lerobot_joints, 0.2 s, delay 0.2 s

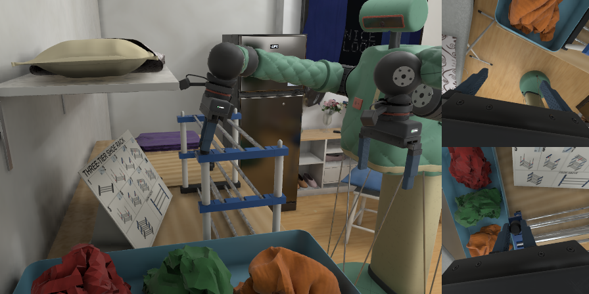R joints 102 -7 -91 63 -94 88 -107, 861 317 329, 27 -1 -96, -5 -100 0, 23. L joints 14 111 -11 123 108 -82 35, 528 562 306, 0 0 -100, 13 -99 0, 110. Torso joints 621. Base. Camera 1060 1151 590, -27 -92 -30, -96 28 -1
{"right_j1.pos": 101.8, "right_j2.pos": -6.5, "right_j3.pos": -90.7, "right_j4.pos": 63.2, "right_j5.pos": -93.6, "right_j6.pos": 88.3, "right_j7.pos": -107.1, "right_grip.pos": 21, "left_j1.pos": 13.8, "left_j2.pos": 110.5, "left_j3.pos": -11.1, "left_j4.pos": 123.1, "left_j5.pos": 108.3, "left_j6.pos": -81.9, "left_j7.pos": 34.5, "left_grip.pos": 100, "t1.pos": 621.4, "forward.pos": 0.0, "left.pos": 0.0, "turn_left.pos": 0.0}

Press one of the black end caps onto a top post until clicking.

{"right_j1.pos": 101.1, "right_j2.pos": -6.8, "right_j3.pos": -91.2, "right_j4.pos": 62.6, "right_j5.pos": -93.8, "right_j6.pos": 87.8, "right_j7.pos": -107.4, "right_grip.pos": 0, "left_j1.pos": 13.0, "left_j2.pos": 110.4, "left_j3.pos": -10.4, "left_j4.pos": 122.7, "left_j5.pos": 108.3, "left_j6.pos": -82.1, "left_j7.pos": 34.4, "left_grip.pos": 100, "t1.pos": 620.4, "forward.pos": 0.0, "left.pos": 0.1, "turn_left.pos": 0.0}
